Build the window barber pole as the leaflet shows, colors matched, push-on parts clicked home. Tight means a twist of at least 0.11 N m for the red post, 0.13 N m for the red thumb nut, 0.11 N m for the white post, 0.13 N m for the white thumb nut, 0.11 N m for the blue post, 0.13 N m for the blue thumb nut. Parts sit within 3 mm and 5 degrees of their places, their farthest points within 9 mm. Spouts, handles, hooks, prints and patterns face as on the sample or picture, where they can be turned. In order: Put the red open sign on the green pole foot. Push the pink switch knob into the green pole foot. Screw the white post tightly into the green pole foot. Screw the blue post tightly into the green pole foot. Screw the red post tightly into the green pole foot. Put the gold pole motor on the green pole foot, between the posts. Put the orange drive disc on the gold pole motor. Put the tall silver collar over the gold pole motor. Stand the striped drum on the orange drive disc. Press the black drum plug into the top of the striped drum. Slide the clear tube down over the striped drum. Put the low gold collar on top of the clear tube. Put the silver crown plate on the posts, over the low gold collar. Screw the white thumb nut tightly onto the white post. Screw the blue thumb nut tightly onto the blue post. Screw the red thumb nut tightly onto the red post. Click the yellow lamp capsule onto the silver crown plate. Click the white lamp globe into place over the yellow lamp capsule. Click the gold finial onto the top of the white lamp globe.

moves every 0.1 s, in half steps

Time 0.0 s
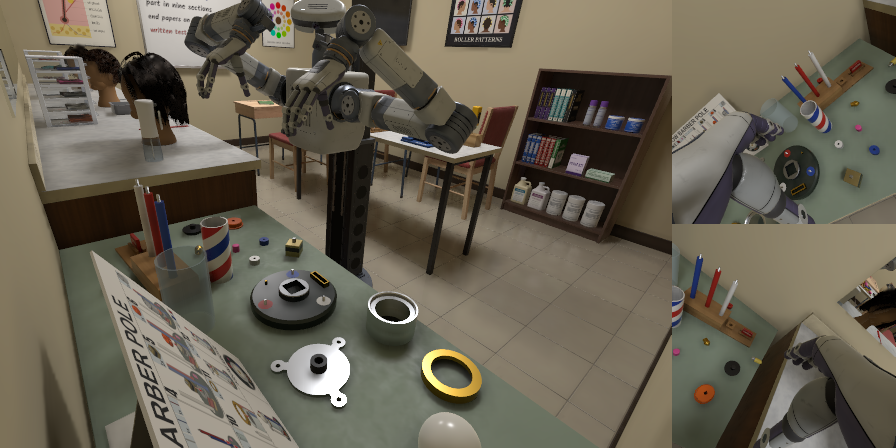C526 R427525499500600500424500435096t515488623i521606624m504606625r487607622l472604602e388490574 L487534443500600500576500565096t515512623i521394624m504394625r487393622l472396602e572535465

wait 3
L500500498
L498502496502500502500
L496502494
L496504494504500502500e496512496
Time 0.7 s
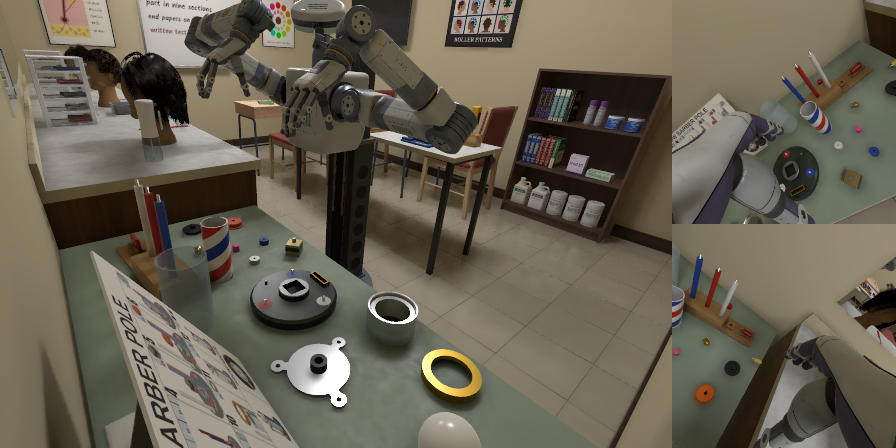C526 R427525499500600500424500435096t515488623i521606624m504606625r487607622l472604602e388490574 L487534442499600501576500565096t515512623i521394624m504394625r487393622l472396602e572535465

L496502494504500504500e494514496
L494502492504502504500e490512494
L492504492506502504500e490512494
L488504492506502504500e492510494
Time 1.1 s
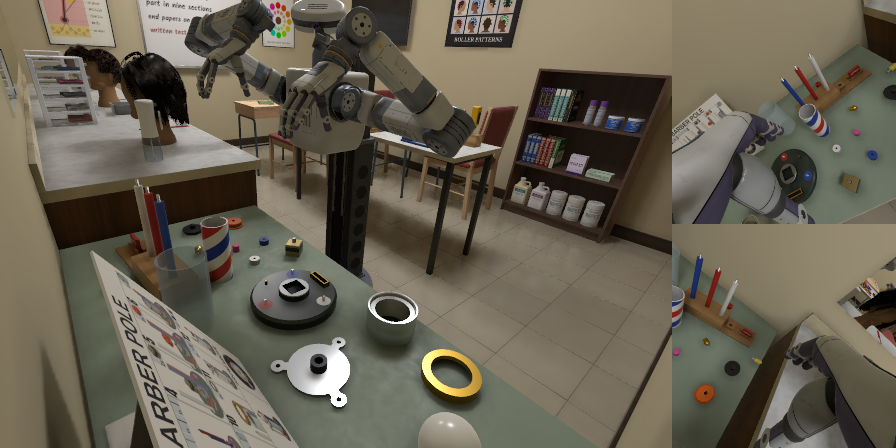C526 R427525499500600500424500435096t515488623i521606624m504606625r487607622l472604602e388490574 L486535441497600504577500564096t515512623i521394624m504394625r487393622l472396602e570538464

L486504492506502504500e488510492
L484504492504504504500e488514492
L480502491506504504500e482514488
L476502491506504504500e482512488
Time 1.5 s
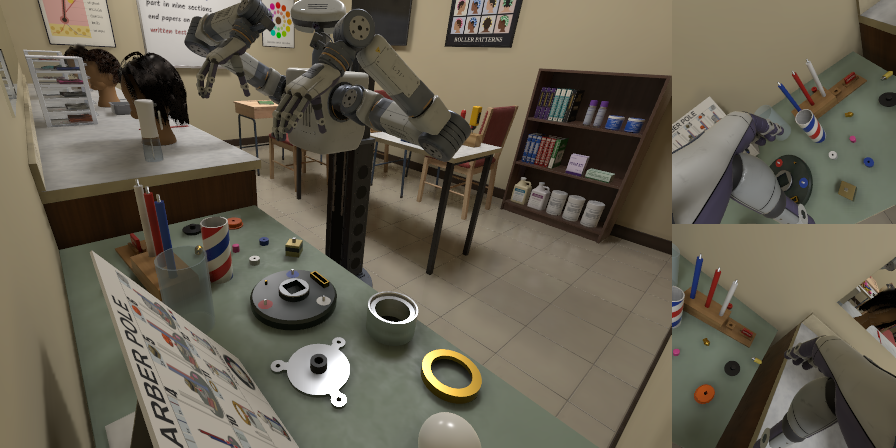C526 R427525499500600500424500435096t515488623i521606624m504606625r487607622l472604602e388490574 L482536439494599508578500562096t515512623i521394624m504394625r487393622l472396602e567540462

L474500491504506504500e476506485
L472500493504506504500e474504485
L468498495504506504500e476504485
L466494495502508504500e476498485
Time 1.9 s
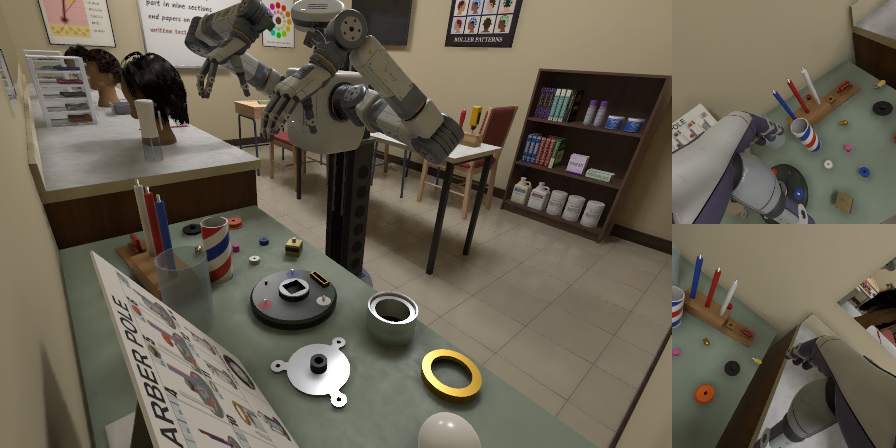C526 R427525499500600500424500435096t515488623i521606624m504606625r487607622l472604602e388490574 L477536438492599512581500559096t515512623i521394624m504394625r487393622l472396602e562541459

L466492495502508502500e470492483
L464490497500508500500e470488483
L464488497500508500500e474484485
L464486499498508500500e474480485
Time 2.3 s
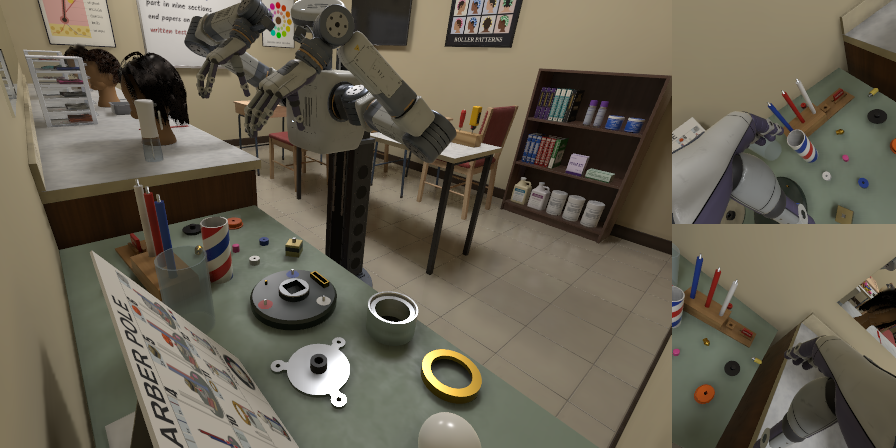C526 R427525499500600500424500435096t515488623i521606624m504606625r487607622l472604602e388490574 L469534437492599513584500554096t515512623i521394624m504394625r487393622l472396602e556539456

L468484499498506500500e476478487
Re500502500 L468482499496506498500e474476487
Re500500500 L470482497494506498500e476472489
Re500500500 L472482497494504498500e478472491
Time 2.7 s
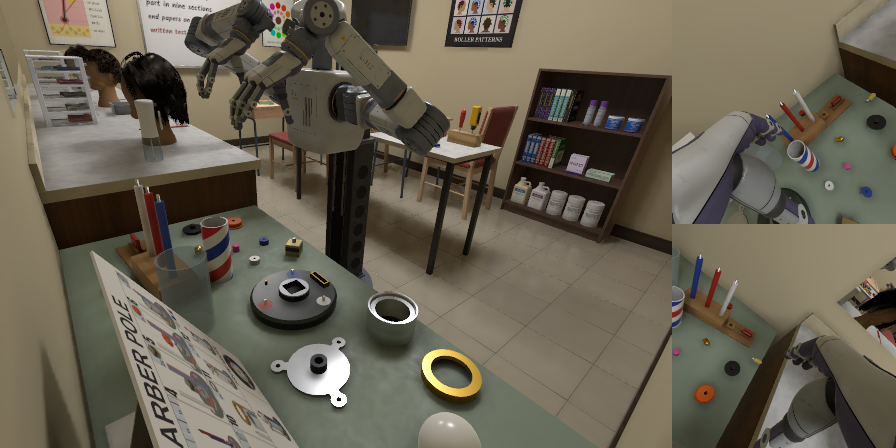C526 R427525499500600500424500435096t515488623i521606624m504606625r487607622l472604602e388491574 L463530437494599511586500550096t515512623i521394624m504394625r487393622l472396602e551534454

Re500500500 L476480497494504498500e480470493
L480478497494504496500e484468496
L482480498494502496500e488468498
L484480498494500496500e488470498
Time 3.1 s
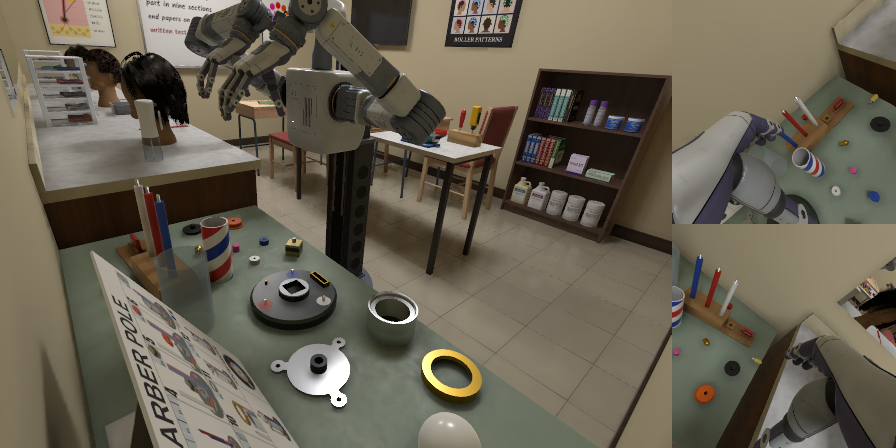C526 R427525499500600500424500435096t515488623i521606624m504606625r487607622l472604602e388491574 L459526436496600507588500548096t515512623i521394624m504394625r487393622l472396602e547527452

L488480496494500496500e492470500
L492482496494500498500e492476500
L494484496494500498500e496478502
L494486496494500498500e498480502
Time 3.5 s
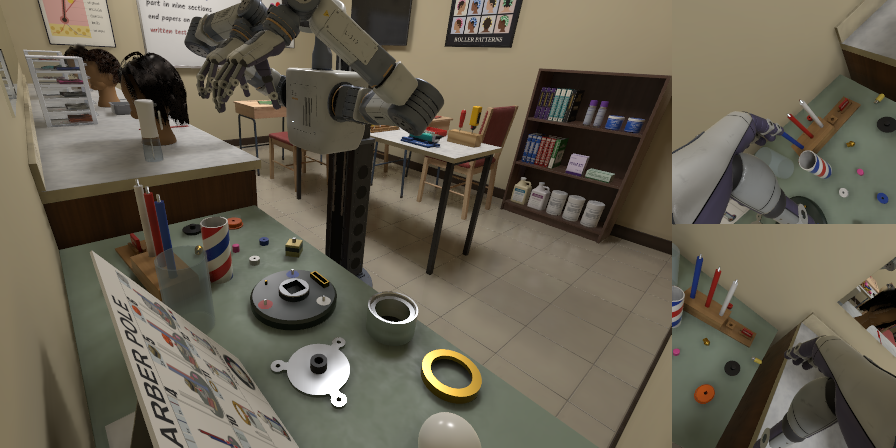C526 R427525499500600500424500435096t515488623i521606624m504606625r487607622l472604602e388491574 L457523435498600503588500548096t515512623i521394624m504394625r487393622l472396602e546522452

L496488498496500498500e498482502
L498492498496500498500
L498494498
hold
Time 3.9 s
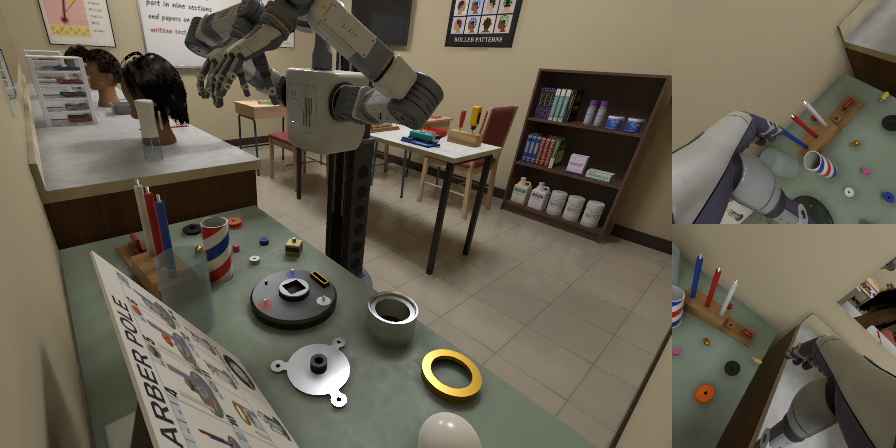C526 R427525499500600500424500435096t515488623i521606624m504606625r487607622l472604602e388491574 L456521434500600500588500548096t515512623i521394624m504394625r487393622l472396602e545519453

hold
hold
B500501500
B500506501
B500514503
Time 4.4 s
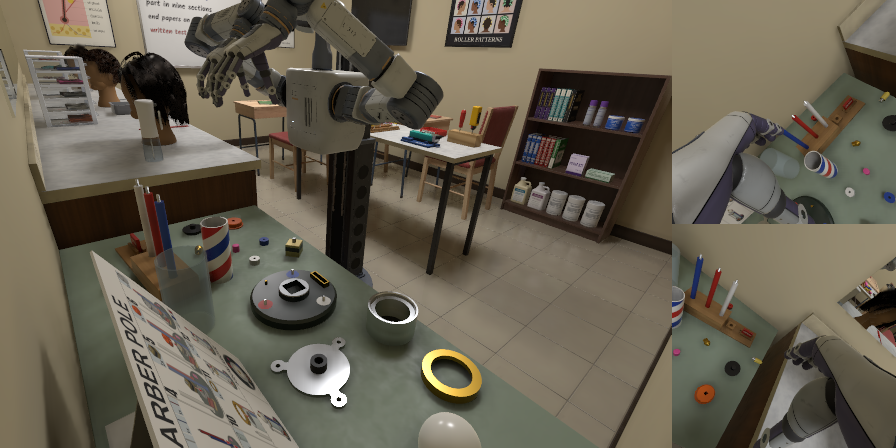C526 R427525498500600500424500435096t515488623i521606624m504606625r487607622l472604602e389491573 L456520434500600500588500548096t515512623i521394624m504394625r487393622l472396602e545519452

B501524505
B501533506
B501541508
B501548509
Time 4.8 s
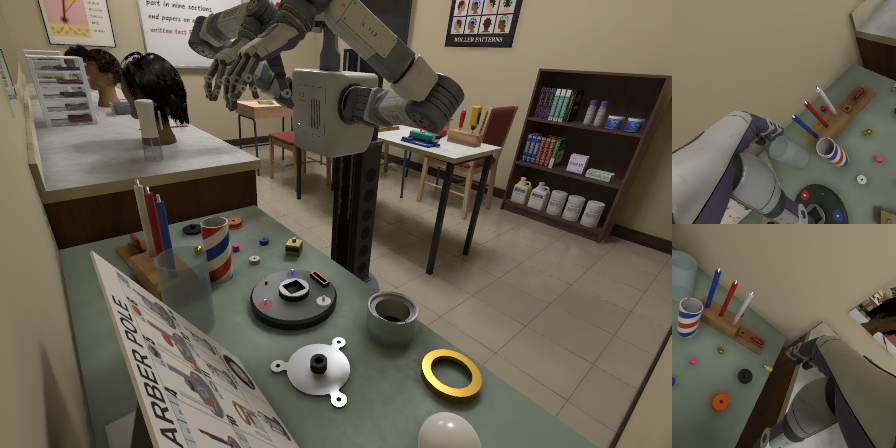C526 R437525487500600500425500434096t515488623i521606624m504606625r487607622l472604602e397491561 L468521423500600500587500550096t515512623i521394624m504394625r487393622l472396602e556519443

B502555510
B503561511
B503565513
B504568514
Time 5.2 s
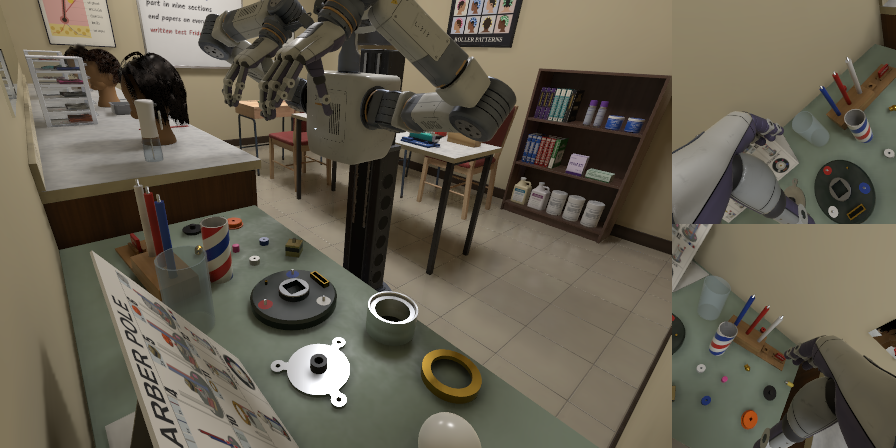C526 R453525468500600500427500432096t515488623i521606624m504606625r487607622l472604602e414491538 L485520405500600500585500552096t515512623i521394624m504394625r487393622l472396602e577519425

B505570514
B505571513
B506570513
B507568513
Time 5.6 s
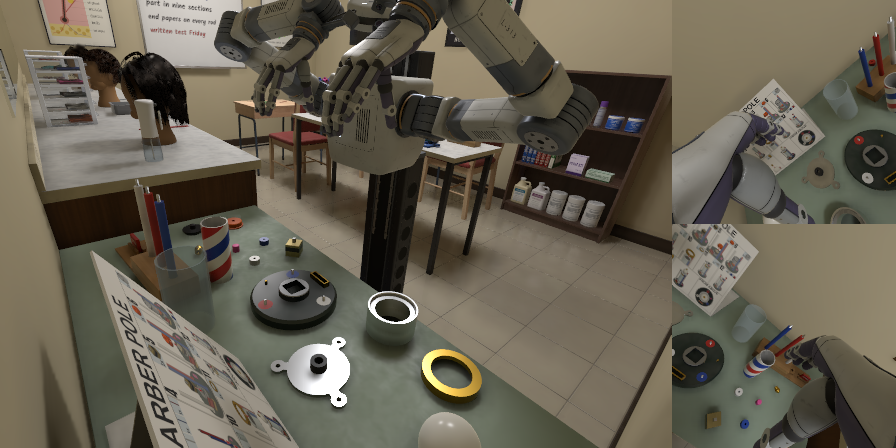C526 R480525439500600500430500428096t515488623i521606624m504606625r487607622l472604602e434491510 L515521378500600500583500556096t515512623i521394624m504394625r487393622l472396602e601519404

B507566513
B507561512
B508556511
B507550509
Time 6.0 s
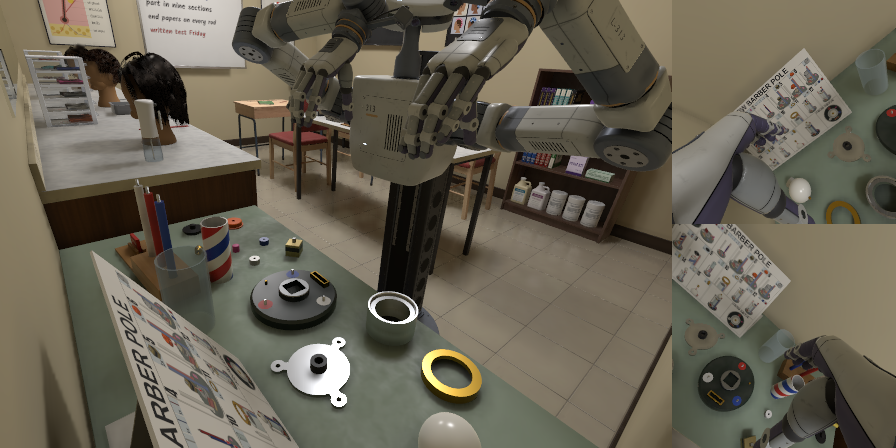C526 R498525418500600500433500426096t515488623i521606624m504606625r487607622l472604602e452491486 L535521358500600500581500559096t515512623i521394624m504394625r487393622l472396602e623519386

B506544508
B506536507
B505527506
B503518504
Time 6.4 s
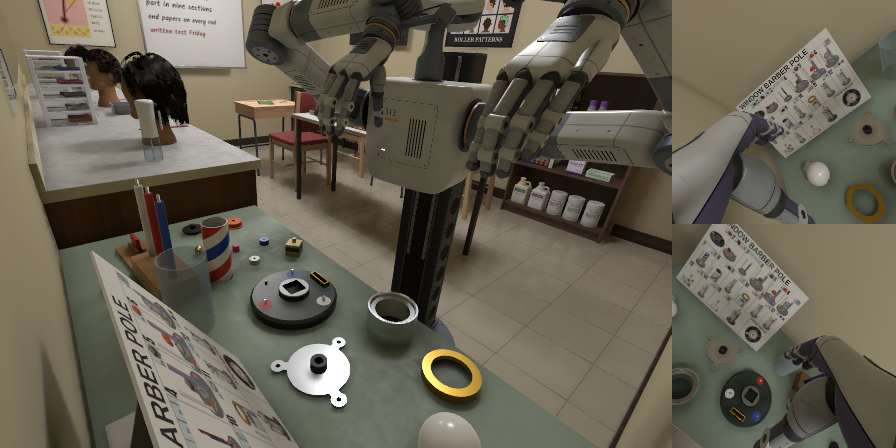C526 R513525402500600500434500425096t515488623i521606624m504606625r487607622l472604602e463491471 L551521342500600500579500561096t515512623i521394624m504394625r487393622l472396602e636519374

B501509502
hold
hold
hold
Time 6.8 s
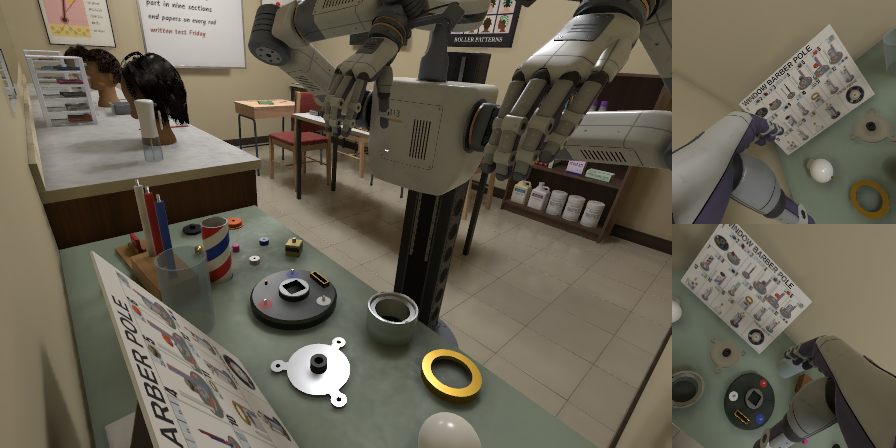C526 R514525401500600500435500424096t515488623i521606624m504606625r487607622l472604602e464491469 L553520341500600500579500561096t515512623i521394624m504394625r487393622l472396602e638519373

hold
hold
L502500500
hold
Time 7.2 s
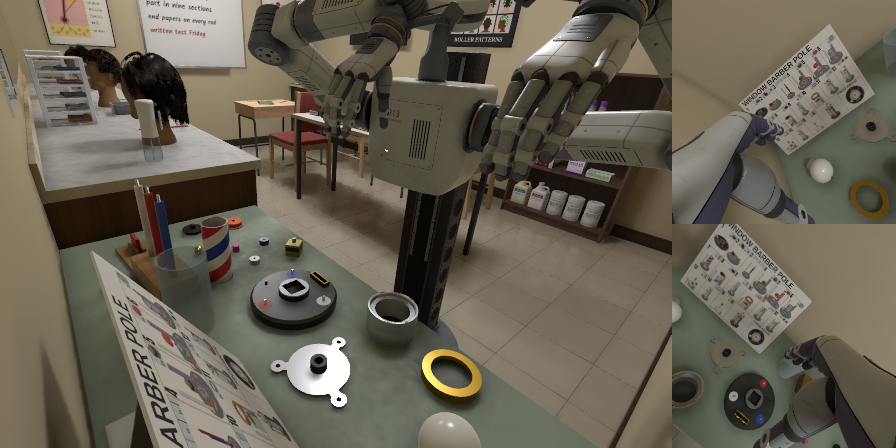C526 R514525400500600500435500424096t515488623i521606624m504606625r487607622l472604602e464491469 L553521341500600500579500561096t515512623i521394624m504394625r487393622l472396602e638519373

hold
hold
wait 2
Ri501500500r500489501l500498501
Ri502500500m501500500r500458494l502476507
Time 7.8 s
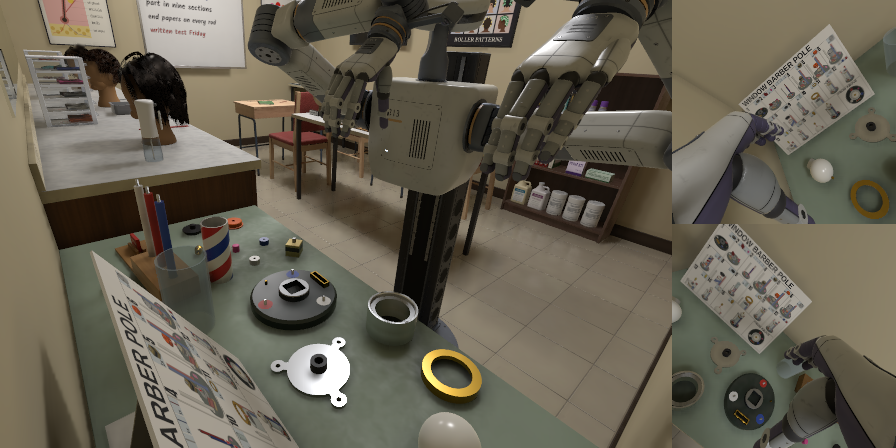C526 R514525400500600500435500424096t515488623i521606624m504606625r487604622l472604603e464491469 L553521341500600500579500561096t515512623i521394624m504394625r487393622l472396602e638519373

Ri502500500m502500500r502437467l506446496
Rm502500500r503449447l507439468
Rr502477457l505461455
Rl501489465
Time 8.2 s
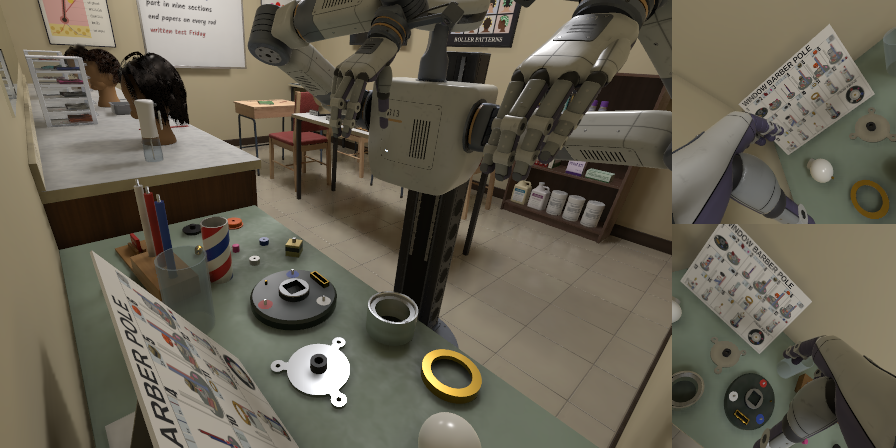C526 R514525400500600500435500424096t515488623i523606624m506606625r490540580l478541587e464491469 L553521341500600500579500561096t515512623i521394624m504394625r487393622l472396602e638519373

Rr500500496l500501484
Rr500500498l500501494
Rr500501495l501500497
R504502502500500496500r500500498
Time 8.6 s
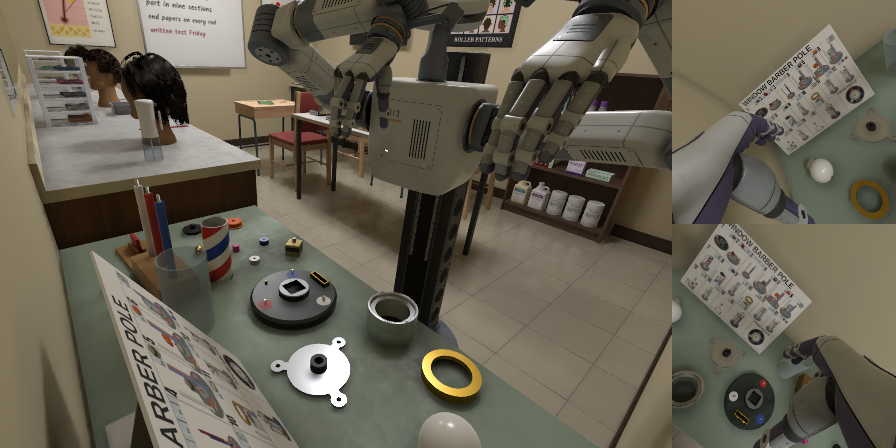C526 R514525400500600500435500424096t515488623i523606624m506606625r490540569l478539561e464491469 L553521341500600500579500561096t515512623i521394624m504394625r487393622l472396602e638519373

R508508504500498490500r500500498
R514512506502498482500r500500499e488508506
R520516509505498474500e486508508
R528516513505498468500e482512509
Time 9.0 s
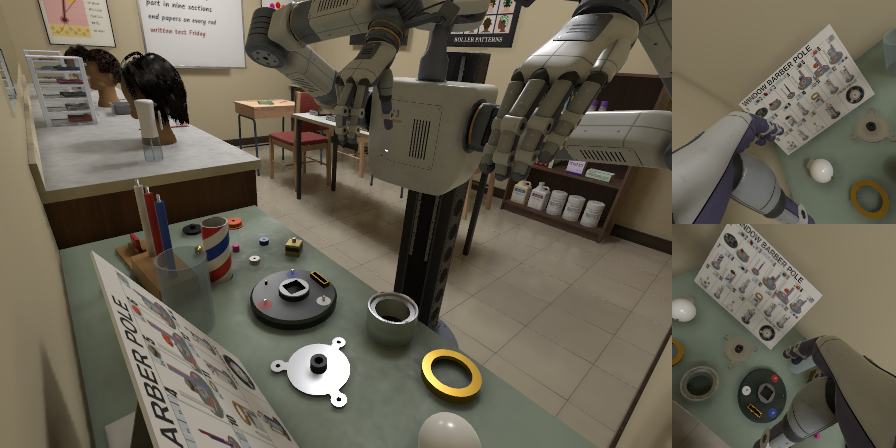C526 R517527402511599502436509424096t515488623i523606624m506606625r490540567l479539560e462492470 L553521341500600500579500561096t515512623i521394624m504394625r487393622l472396602e638519373

R536516517505498460500e476520511
R541514521507500452500e472524513
R547510525510502444500e468530515
R553502531512504438500e465532519
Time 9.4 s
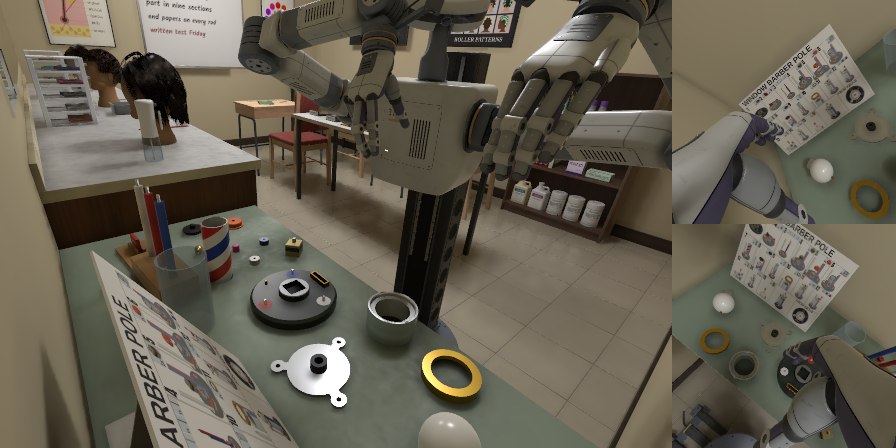C526 R525529405537593506441528424096t515488623i523606624m506606625r490540567l479539560e457497472 L553521341500600500579500561096t515512623i521394624m504394625r487393622l472396602e638519373

R557492538514506432500e463534523
R559478542518510424500e459538529
R555462542522514419500e459542531
R547448541528516413500e459546535
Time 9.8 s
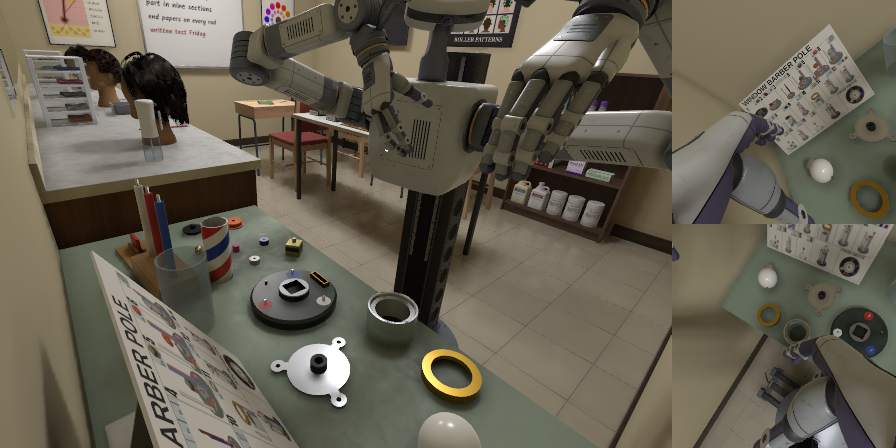C526 R539526413577563510460561432096t515488623i523606624m506606625r490540567l479539560e449504478 L553521341500600500579500561096t515512623i521394624m504394625r487393622l472396602e638519373

R537432541533520409500e457552539
R521416537539524403500e457556545
R503404528545526403500e461554547
R481398519553528399500e463558551
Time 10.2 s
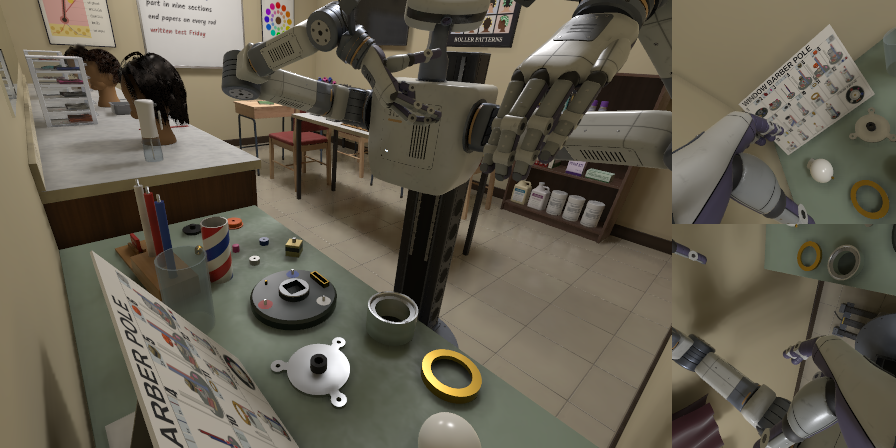C526 R546506421600493501507590457096t515488623i523606624m506606625r490540567l479539560e441514486 L553521341500600500579500561096t515512623i521394624m504394625r487393622l472396602e638519373

R458398509559528398500e464556557
R432406496563530398500e468556561
R412418484565530398500e474554559
R399436475567530400500e476550563
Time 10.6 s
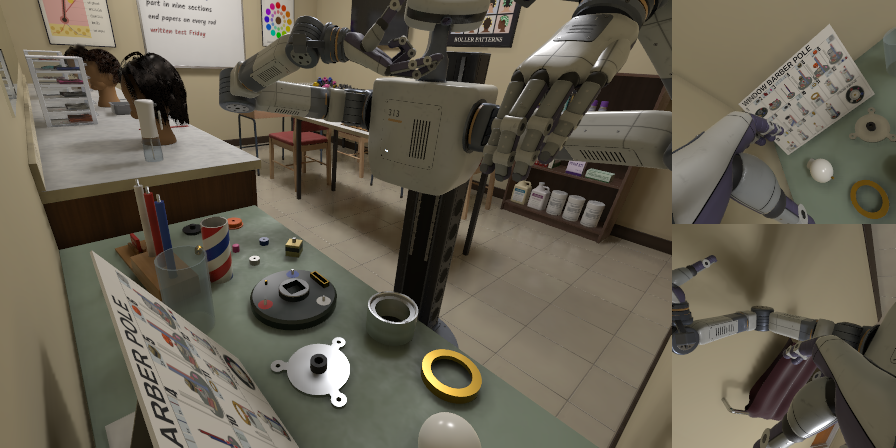C526 R536486420576441471557581484096t515488623i523606624m506606625r490540567l479539560e434525498 L553521341500600500579500561096t515512623i521394624m504394625r487393622l472396602e638519373

R393460469565530406500e482540560
R399478467562528414500e487534550
R413490472556528426500e493518538
R438494482548524441500e495504526
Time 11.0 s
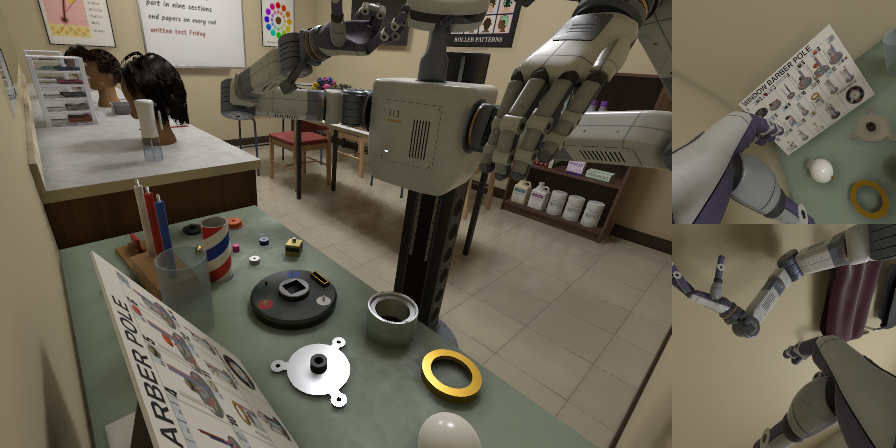C526 R511478412516434427595530494096t515488623i523606624m506606625r490540567l479539560e432530508 L553520341500600500579500561096t515512623i521394624m504394625r487393622l472396602e638519373

R462494493541522455500e500492512
R484500504537520469500e500486506
R488506510539520477500e500482506
R464528511549522471500e497490522
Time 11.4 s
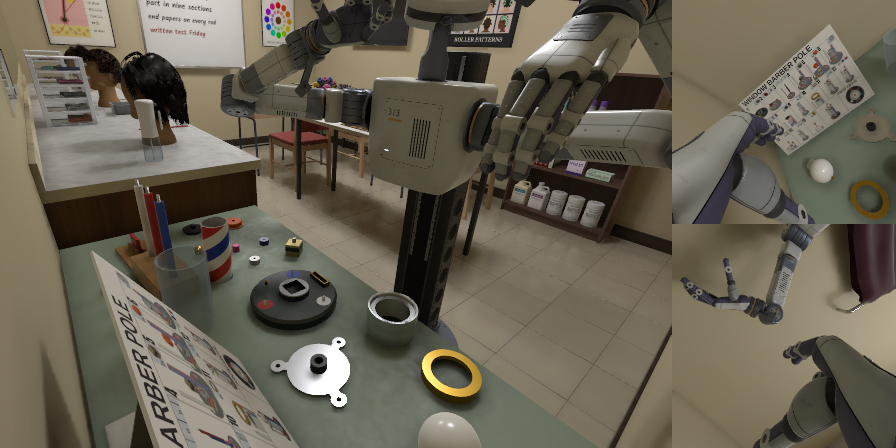C526 R504479411489456411599507485096t515488623i523606624m506606625r490540567l479539560e431528511 L553521341500600500579500561096t515512623i521394624m504394625r487393622l472396602e638519373

R408556509563532452500e495508546
R342584516572544428500e494528580
R303604535573556408500e497536604
R306610559565560404500e505534612
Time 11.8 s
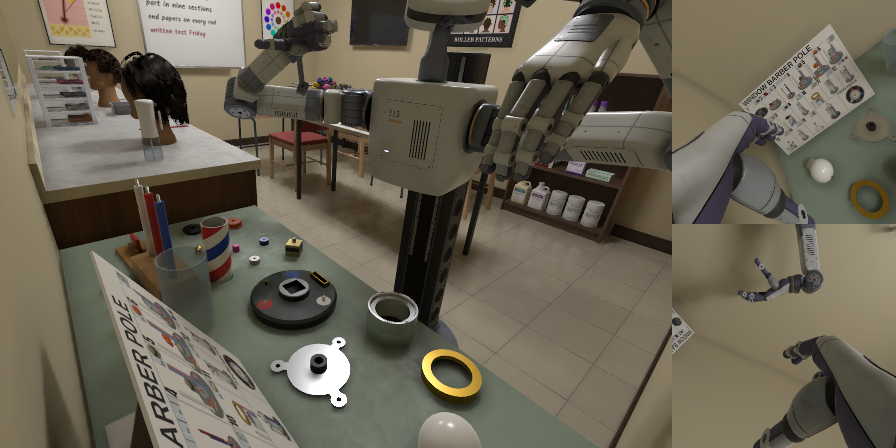C526 R476496415457512411587478455096t515488623i523606624m506606625r490540567l479539560e431532525 L553521341500600500579500561096t515512623i521394624m504394625r487393622l472396602e638520373

R330612581557564406500e513528608
R359606596550562411500e519520605
R385596605544562419500e523510595
R407586609538560425500e528504585
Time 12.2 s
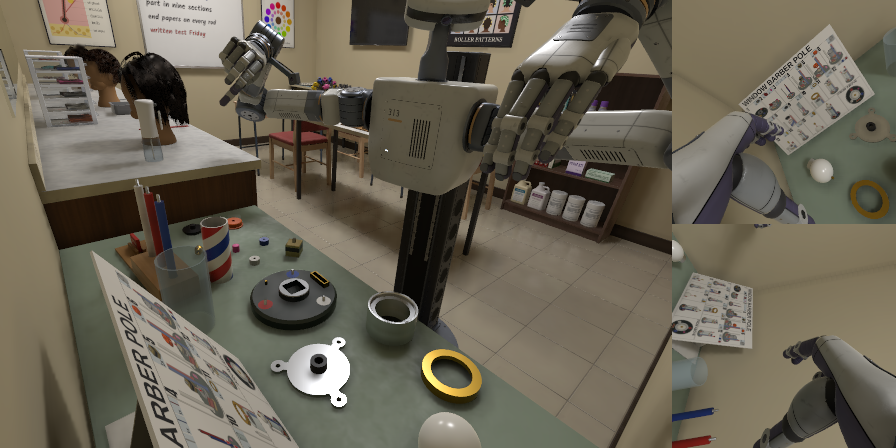C526 R446520435452570447537461416096t515488623i523606624m506606625r490540567l479539560e434536547 L553521341500600500579500561096t515512623i521394624m504394625r487393622l472396602e638519373

R429574610534560433500
R447560607530556441500
R461550601527552449500
R473540591525546457500
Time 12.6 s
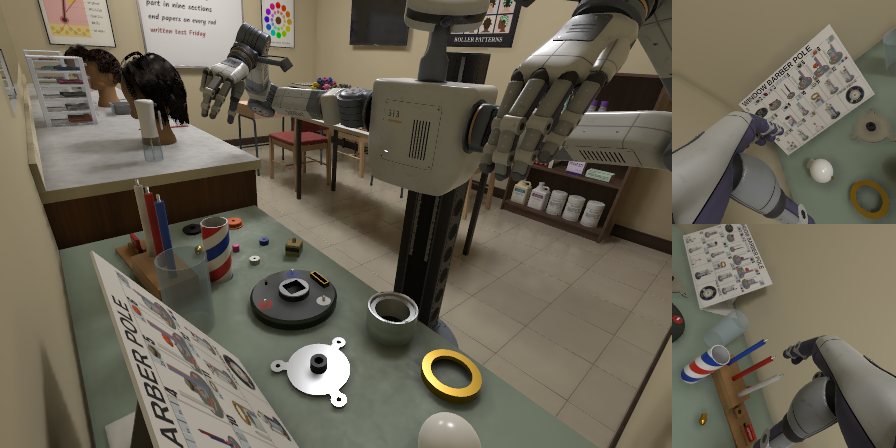C526 R435534458475595479486475404096t515488623i523606624m506606625r490540567l479539560e441534563 L553521341500600500579500561096t515512623i521394624m504394625r487393622l472396602e638520373

R484530580521540463500
R488522568517534468500
R492516556515528476500
R497512544512522482500
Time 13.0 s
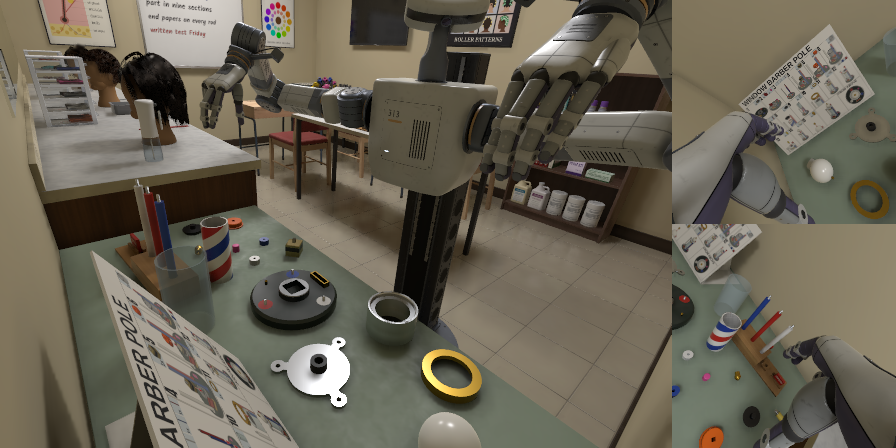C526 R433539473494600496459493409096t515488623i523606624m506606625r490540567l479539560e446532570 L553521341500600500579500561096t515512623i521394624m504394625r487393622l472396602e638520373

R499508530508516488500
R500504518504510492500
R500502508
hold
